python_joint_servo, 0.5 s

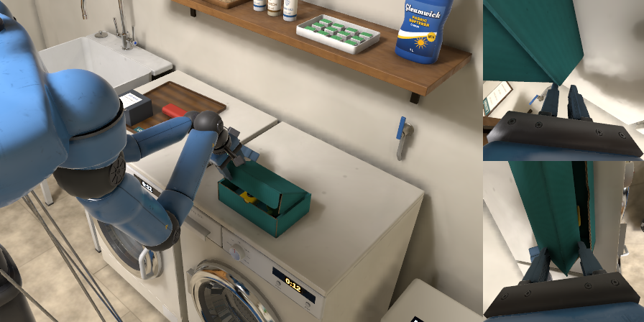R joints -29 23 93 -10 -91 -69, 591 25 976, 43 4 -90, -90 -8 -43, 54. L joints 1 26 63 53 -54 -33, 716 77 930, 58 -64 -50, 42 76 -49, 21. Torso joints 732. Base. Camera -145 -848 1887, 52 59 -61, 76 -66 1
right.servo_j([-0.508, 0.393, 1.616, -0.175, -1.594, -1.198])
right.gripper.move(0.054)
left.servo_j([0.009, 0.454, 1.091, 0.928, -0.948, -0.578])
left.gripper.move(0.021)
torso.move(0.732)
base.move(0.000, 0.000, 0.000)

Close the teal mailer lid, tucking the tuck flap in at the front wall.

right.servo_j([-0.488, 0.449, 1.495, -0.118, -1.654, -1.205])
left.servo_j([0.009, 0.457, 1.082, 0.926, -0.947, -0.580])
